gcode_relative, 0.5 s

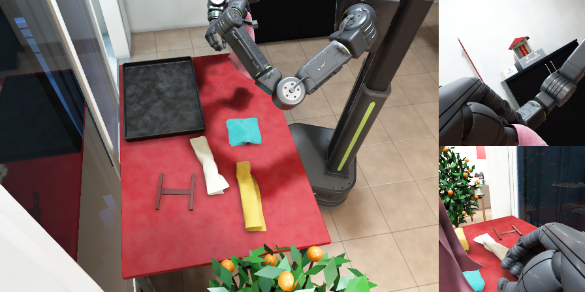R 542 103 225, -58 45 -68, 45 87 19, 10, tips 13 30 102, 20 52 104, 5 53 104, -8 34 54, -18 33 48. L 454 114 407, -17 -63 -76, -14 78 -61, 0, tips 11 -35 105, 21 -41 105, 3 -40 106, -8 -36 47, -18 -35 43. Base. Camera 293 1263 1161, 13 -58 -81, -97 -23 1

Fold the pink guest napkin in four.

T1 G91 G1 X-24.7 Y22.0 Z-0.6 A2.6 B0.0 C4.6 S17.7
T1 M100 (thumb) -1.2 -8.9 2.9
T1 M100 (index) -0.1 2.8 1.8
T1 M100 (middle) -0.1 1.6 1.8
T1 M100 (ring) 0.1 0.1 2.8
T1 M100 (little) -0.5 0.0 2.7
